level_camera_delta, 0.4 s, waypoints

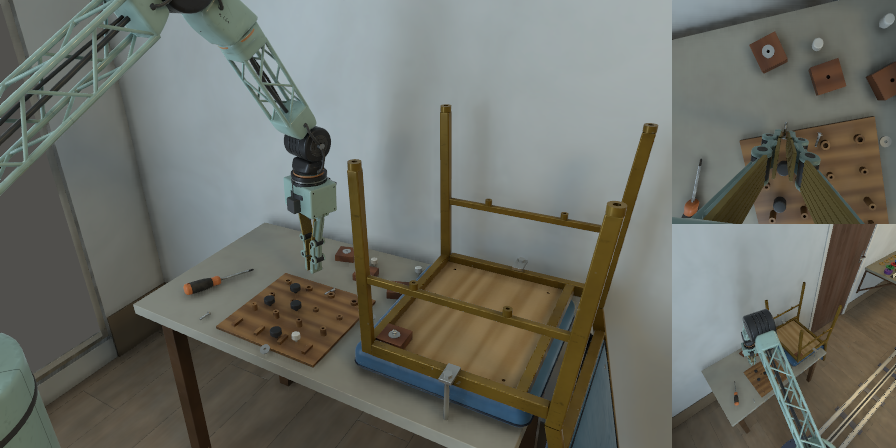R -101 735 1261, -3 100 2, 62 4 -78, 9. Base. Camera 803, -2 44 90, 100 6 0

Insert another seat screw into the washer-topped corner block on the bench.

R523486536511549537497 B500500500
